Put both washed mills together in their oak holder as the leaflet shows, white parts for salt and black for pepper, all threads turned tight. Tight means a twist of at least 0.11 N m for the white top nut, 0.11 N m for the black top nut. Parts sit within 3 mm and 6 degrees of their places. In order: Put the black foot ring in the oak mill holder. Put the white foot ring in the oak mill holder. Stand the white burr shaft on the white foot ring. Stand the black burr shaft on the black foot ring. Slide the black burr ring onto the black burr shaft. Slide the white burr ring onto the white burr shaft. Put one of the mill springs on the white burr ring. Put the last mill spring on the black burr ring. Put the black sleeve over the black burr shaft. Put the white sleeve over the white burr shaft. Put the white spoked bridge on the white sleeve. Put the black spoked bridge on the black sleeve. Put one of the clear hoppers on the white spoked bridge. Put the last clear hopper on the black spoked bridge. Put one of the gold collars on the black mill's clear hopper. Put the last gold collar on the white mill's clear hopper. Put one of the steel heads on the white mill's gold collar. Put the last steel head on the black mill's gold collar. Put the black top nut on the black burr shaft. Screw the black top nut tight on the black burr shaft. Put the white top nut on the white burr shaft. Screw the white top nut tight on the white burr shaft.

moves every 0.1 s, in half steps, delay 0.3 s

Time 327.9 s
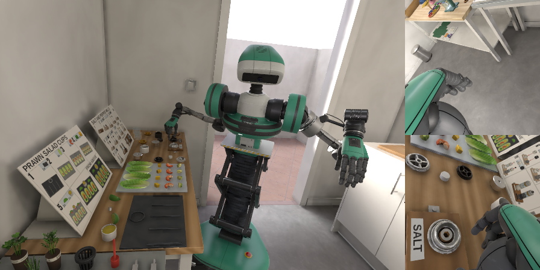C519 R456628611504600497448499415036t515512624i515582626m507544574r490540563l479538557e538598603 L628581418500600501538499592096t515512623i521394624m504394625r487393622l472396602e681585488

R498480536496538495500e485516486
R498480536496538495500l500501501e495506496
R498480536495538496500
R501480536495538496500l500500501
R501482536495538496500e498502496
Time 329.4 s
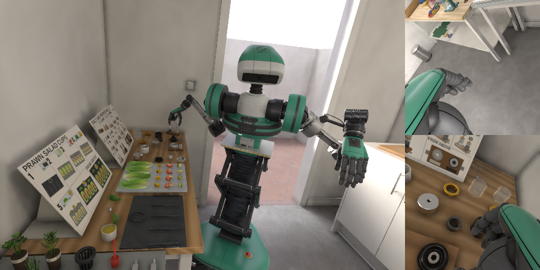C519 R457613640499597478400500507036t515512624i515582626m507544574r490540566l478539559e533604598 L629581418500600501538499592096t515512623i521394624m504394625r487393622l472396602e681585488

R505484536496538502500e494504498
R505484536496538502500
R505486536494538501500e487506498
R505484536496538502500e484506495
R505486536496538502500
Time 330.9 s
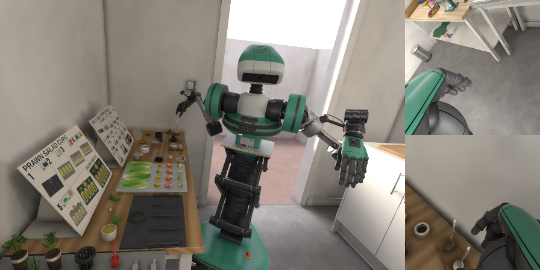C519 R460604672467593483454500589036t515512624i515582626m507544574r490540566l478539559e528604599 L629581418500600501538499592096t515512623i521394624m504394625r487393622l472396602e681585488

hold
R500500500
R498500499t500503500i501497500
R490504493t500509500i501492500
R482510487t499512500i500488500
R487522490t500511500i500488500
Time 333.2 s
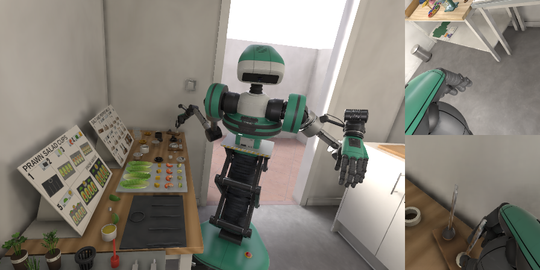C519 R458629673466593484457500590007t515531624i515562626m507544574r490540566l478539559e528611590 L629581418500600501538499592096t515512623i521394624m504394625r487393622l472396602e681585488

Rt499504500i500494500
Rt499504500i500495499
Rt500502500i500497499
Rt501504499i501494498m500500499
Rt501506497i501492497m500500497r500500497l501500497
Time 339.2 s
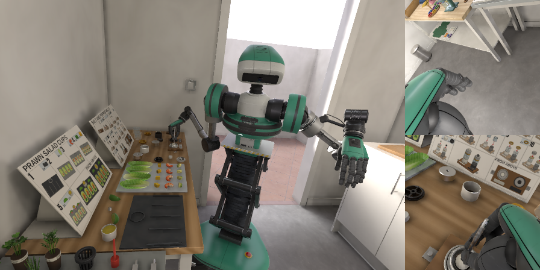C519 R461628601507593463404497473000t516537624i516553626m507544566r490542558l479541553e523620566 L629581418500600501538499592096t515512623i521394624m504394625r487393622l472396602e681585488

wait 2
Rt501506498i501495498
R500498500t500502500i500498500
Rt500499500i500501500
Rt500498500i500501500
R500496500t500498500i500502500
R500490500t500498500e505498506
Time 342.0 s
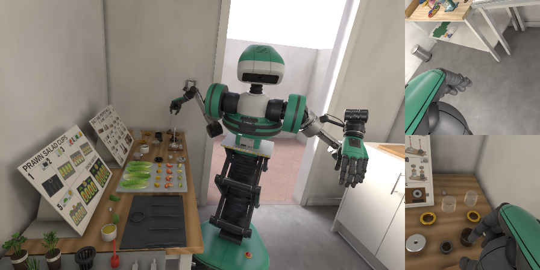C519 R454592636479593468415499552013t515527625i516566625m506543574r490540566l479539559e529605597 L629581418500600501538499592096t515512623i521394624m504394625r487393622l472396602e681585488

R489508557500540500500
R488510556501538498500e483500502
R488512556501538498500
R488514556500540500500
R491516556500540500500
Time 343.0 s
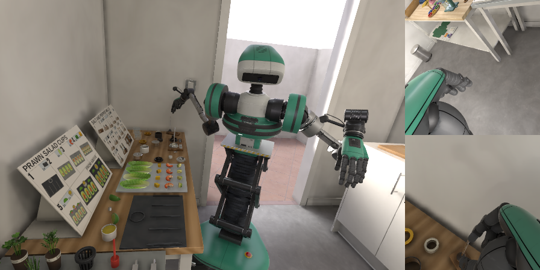C519 R448598668464593489470500595013t515527625i516566625m506543574r490540566l479539559e521603601 L629581418500600501538499592096t515512623i521394624m504394625r487393622l472396602e681585488

R497524518
R499510504502502501500
hold
hold
R490506497
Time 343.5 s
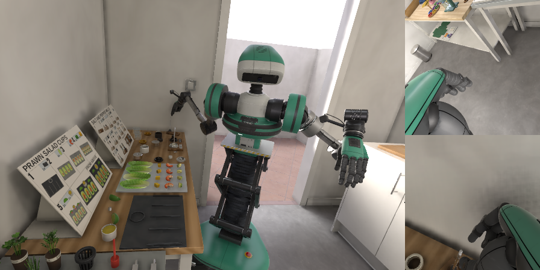C519 R446605676463593493481500598013t515527625i516566625m506543574r490540566l479539559e519603601 L628581418500600501538499592096t515512623i521394624m504394625r487393622l472396602e681585488

R482518494
R486540495
R494562498
R500578500
R500582500
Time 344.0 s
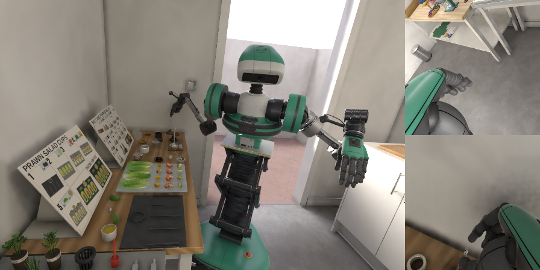C519 R444609676463593493482500598013t515527625i516566625m506543574r490540566l479539559e518604599 L628581418500600501538499592096t515512623i521394624m504394625r487393622l472396602e681585488

R500568500
R498548499
R501526498
hold
hold
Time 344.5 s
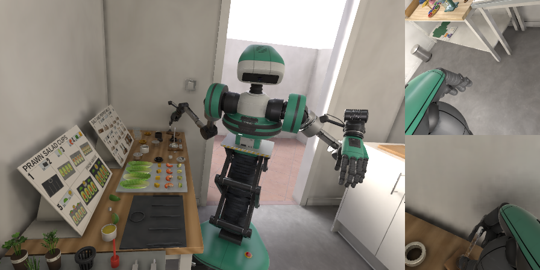C519 R443627676463593493482500598013t515527625i516566625m506543574r490540566l479539559e520608594 L628581418500600501538499592096t515512623i521394624m504394625r487393622l472396602e681585488

hold
R502500501t500504500i499499500
R503500502t501506500i500497500
Rt500506500i500496500
Rt500505500i500496500
Rt500505500i500496500
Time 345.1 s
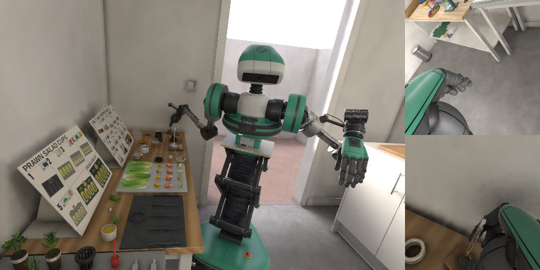C519 R444629676463593493482500598010t515530625i515566625m506543574r490540566l479539559e520609593 L628581418500600501538499592096t515512623i521394624m504394625r487393622l472396602e681585488

Rt500505500i500496500
Rt500505500i500496500
Rt500505500i501496500
Rt500505500i501496500
Rt500501499i500497500
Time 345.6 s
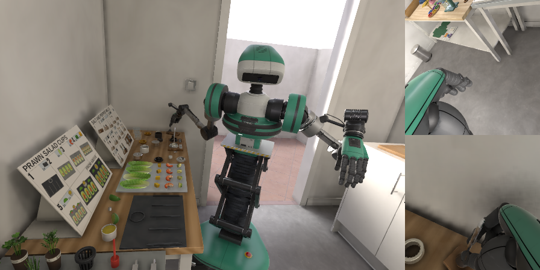C519 R444629676463593493482500598000t515538625i516560625m506543574r490540566l479539559e520609593 L628581418500600501538499592096t515512623i521394624m504394625r487393622l472396602e681585488

Rt500505498i500496499
Rt501508497i501494497m500500497r500500497l500500498
hold
R500496500t501508498i501494498m500500497r500500497l501500497
R500478500m500500497r500500497l501501497
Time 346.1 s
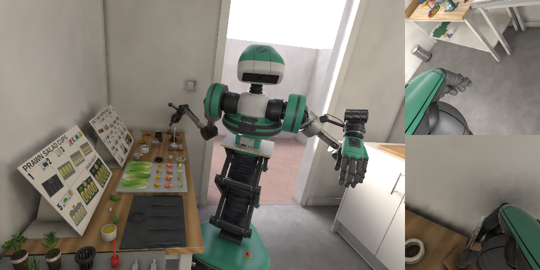C519 R444629676463593493482500598000t515540624i516557625m506544573r490540565l479539559e520609593 L628581418500600501538499592096t515512623i521394624m504394625r487393622l472396602e681585488

R500456497m500500497
R506444479500506500500i501493498m500500497r500501497l500501498
R511444458500516500500
R518454436498526499500m500500497l500501498
R522466421498532499500
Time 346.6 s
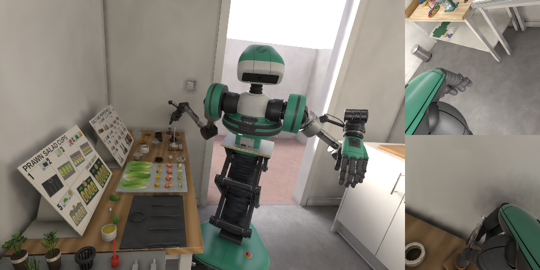C519 R444621674462593494484500599000t515541625i516558625m506544569r490540561l479540555e520609594 L628581418500600501538499592096t515512623i521394624m504394625r487393622l472396602e681585488

R524480415498536499500r500501499
R523488412498536499500
R525494411498536499500
R526498409498536499500
R526506409498536499500e493524427
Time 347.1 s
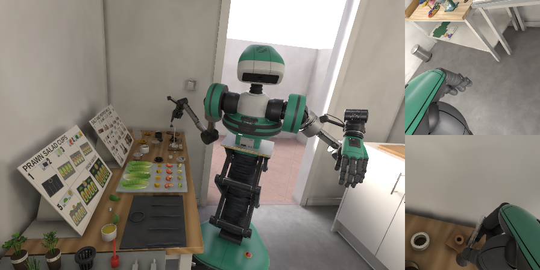C519 R450613655463593505513500599000t515541625i516558625m506544566r490541559l479541553e522615582 L628581418500600501538499592096t515512623i521394624m504394625r487393622l472396602e681585488

R523514412498536499500e476526402
R521528418498532499500e471520386
R517540430498526499500e482512384
R510546457e491502406
R504544481498506499500e495498434
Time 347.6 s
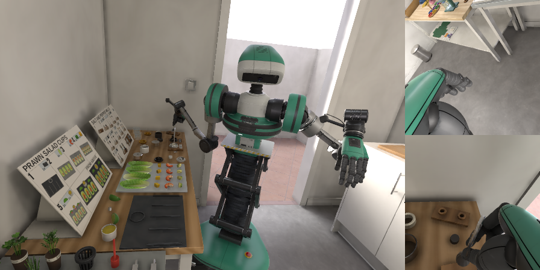C519 R457616632466592517543500590000t515541625i516558625m506544566r490541559l479541553e519621559 L629581418500600501538499592096t515512623i521394624m504394625r487393622l472396602e681585488

R501528496e497498465
R500510500500500500500
hold
hold
hold
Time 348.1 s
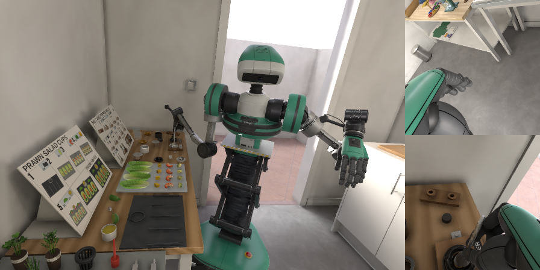C519 R459624627467593518550500587000t515541625i516558625m506544566r490541559l479541553e517621545 L628581418500600501538499592096t515512623i521394624m504394625r487393622l472396602e681585488

R498498499499500502500e492500494
R497496500e482498487
R497494500498500503500e479498484
Re482496484
R499496502499500504500e482496484
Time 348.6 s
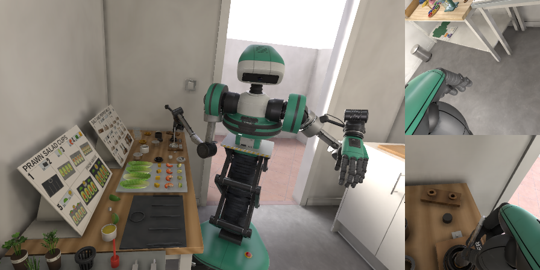C519 R458624627466592518549501587000t515541625i516558625m506544566r490541559l479541553e516621543 L629581418500600501538499592096t515512623i521394624m504394625r487393622l472396602e681585488

R497494500e482496484
R498498499499500502500e482496484
R500502500e485494484
Re488494483
R500502500e488494483
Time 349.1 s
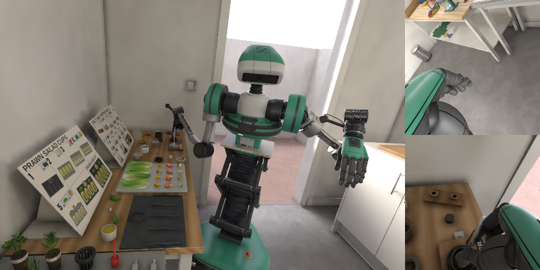C519 R458623627464592517549504587000t515541625i516558625m506544566r490541559l479541553e511620539 L629581418500600501538499592096t515512623i521394624m504394625r487393622l472396602e681585488

R500504500e488496483
Re486496485
R500502500
R500502500
R500504500e494496491
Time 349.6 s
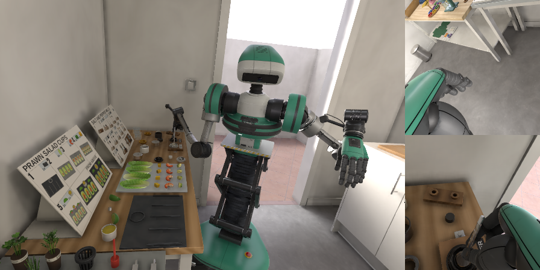C519 R458624627464592516549504587000t515541625i516558625m506544566r490541559l479541553e507619535 L628581418500600501538499592096t515512623i521394624m504394625r487393622l472396602e681585488

R500504500e489494484
R500504500e488492483
R500504500e488494486
Re493496490
hold
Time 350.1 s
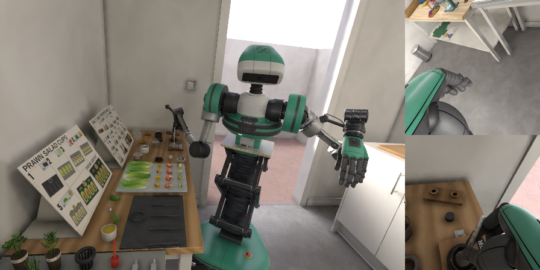C519 R458625627464592516549504587000t515541625i516558625m506544566r490541559l479541553e505617532 L629581418500600501538499592096t515512623i521394624m504394625r487393622l472396602e681585488

R500500500
hold
Rt501505498i500495498
R500498500t500502500i500498500
Rt500499500i500501500
Rt500499500i500501500
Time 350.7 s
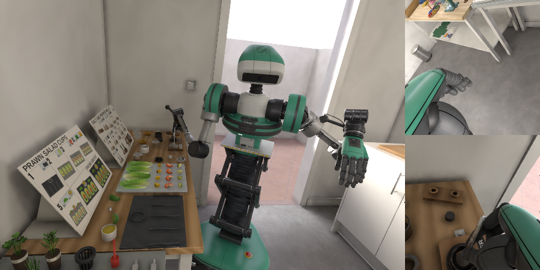C519 R458626627464592516549504587000t515541625i516558625m506544566r490541559l479541553e504617531 L628581418500600501538499592096t515512623i521394624m504394625r487393622l472396602e681585488

R500498500t500498500i500502500
R500494500t500498500i500503500
R500488500t500493500i499506500m500500501r500500501l500500501
R500470500t500487500i499511500m500499505r500498503
R500448500t500483500i499515500l500499502
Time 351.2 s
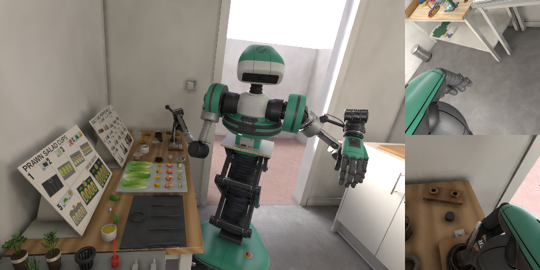C519 R458625627464592517549504587000t515539625i516560626m506544566r490541559l479541553e504617531 L628581418500600501538499592096t515512623i521394624m504394625r487393622l472396602e681585488

R502424501t500481500i500517500m500500505r500498503
R502414501t500485500m500501503r500500502l500500502e431482518
R505430506500498500500t500491499i500505499m500500503r500500502l500500502e425472503
R509454514500496500500i500501500m500500502r500500502e439474501
R521472528500488500500r500500502l500500502e460486520
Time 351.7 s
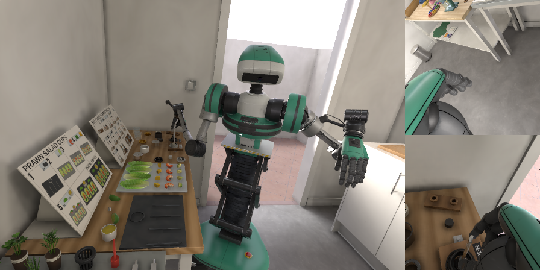C519 R458612627464592517549503587028t515519625i515578626m506543571r490539562l479540555e494615535 L629581418500600501538499592096t515512623i521394624m504394625r487393622l472396602e681585488

R531480541500478500500e474496541
R535484547500466500500r500501501l500500502e483500555
R532484544501458498500r500501501e485500564
R527486540503454500500l501499502e484498568
R524488538503454500500e486494572
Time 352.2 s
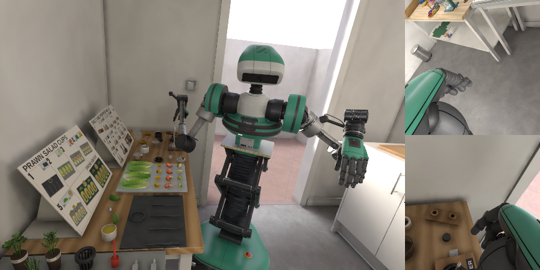C519 R463602633462592512538504592035t515513624i515581626m506543574r490539565l478540558e483611542 L628581418500600501538499592096t515512623i521394624m504394625r487393622l472396602e681585488

R522488537501454498500e489490577
R519490537501456498500e495488576
R510496533502464501500e509496564
R501500526502472501500e551516556
R494500521503476500500e625542564
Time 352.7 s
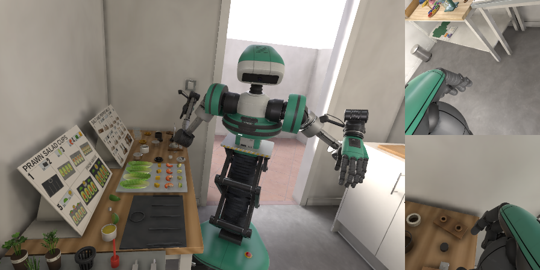C519 R470599643461592496496503600035t515513624i515581626m506543574r490540566l479539560e480609562 L628581418500600501538499592096t515512623i521394624m504394625r487393622l472396602e681585488

R496502519501474498500e673540573
R490514513497466500500e625518554
R479520504499460502500e548500529
R465522496500456503500e514496515
R462524491502454501500e517496518
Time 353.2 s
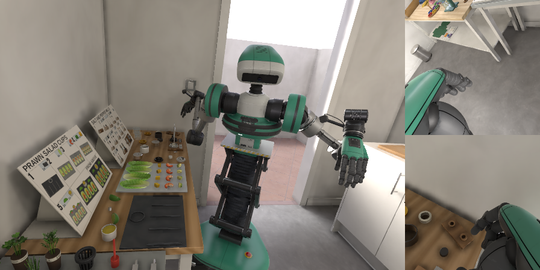C519 R470599649465593486469502595035t515513624i515581626m506543574r490540566l479539560e507616578 L628581418500600501538499592096t515512623i521394624m504394625r487393622l472396602e681585488

R464524488502454501500e515494516
R467524488500456500500
R465522486500456500500e512490521
R466522485502454501500e522490527
R468522483502454501500e516488525
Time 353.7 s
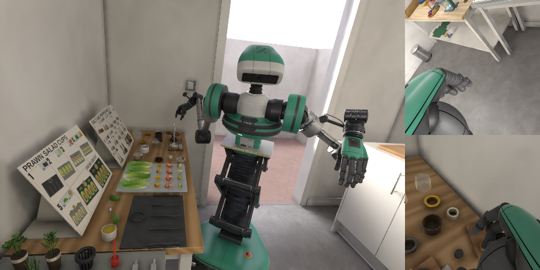C519 R462604648472592474436502577035t515513624i515581626m506543574r490540566l479539560e511615582 L628581418500600501538499592096t515512623i521394624m504394625r487393622l472396602e681585488

R468522483499454502500
R466524485499456502500e502484527
R466524485502456501500e512482531
R468524483502454501500e513478535
R469522482502454501500e511474536
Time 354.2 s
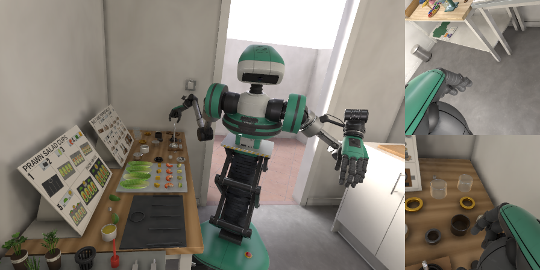C519 R454610643485592465410502543035t515513624i515581626m506543574r490540566l479539560e513611589 L629581418500600501538499592096t515512623i521394624m504394625r487393622l472396602e681585488

R469524482500456503500e505472536
R469526482499456502500e503468540
R470526483500456500500e500464543
R470526483502456501500e496460542
R470526483500454503500e482462534
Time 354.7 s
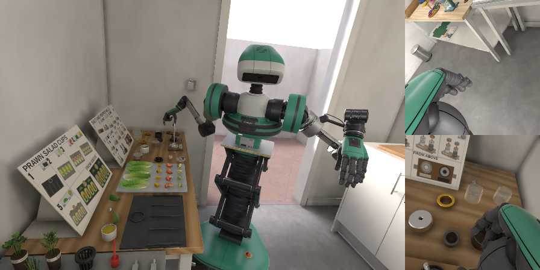C519 R445618638502592462400501498035t515513624i515581626m506543574r490540566l479539560e516603600 L629581418500600501538499592096t515512623i521394624m504394625r487393622l472396602e681585488

R472528484500454503500
R473530482500456500500
R472532481500456500500
R470540480500456503500
R473546482500460503500
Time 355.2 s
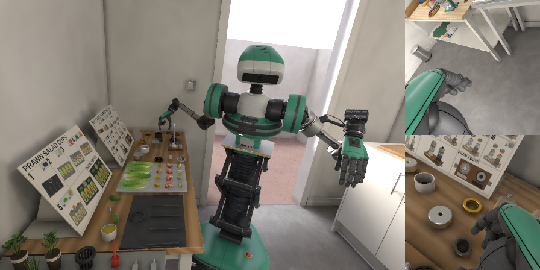C519 R438625634517593466410500456035t515513624i515581626m506543574r490540566l479539560e509594608 L629581418500600501538499592096t515512623i521394624m504394625r487393622l472396602e681585488

R481548486502474501500
R487540490502486501500
R495522496
hold
R502500501
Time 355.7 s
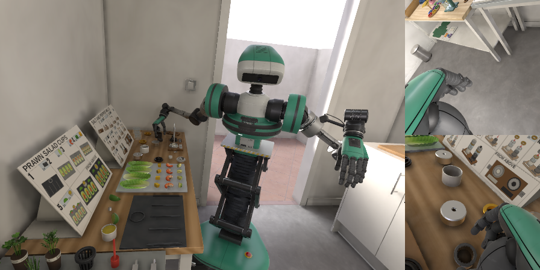C519 R432637629526593473429500430035t515513624i515581626m506543574r490540566l479539560e496589608 L628581418500600501538499592096t515512623i521394624m504394625r487393622l472396602e681585488

R500500500
R500504500
R500512500
R501518498
R501520498
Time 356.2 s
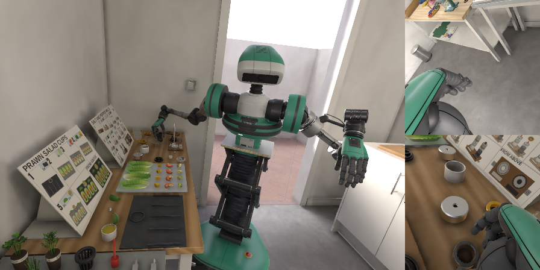C519 R431639629526593474430499429035t515513624i515581626m506543574r490540566l479539560e496589608 L629581418500600501538499592096t515512623i521394624m504394625r487393622l472396602e681585488

R500516500
R498508499
hold
R500500500
hold
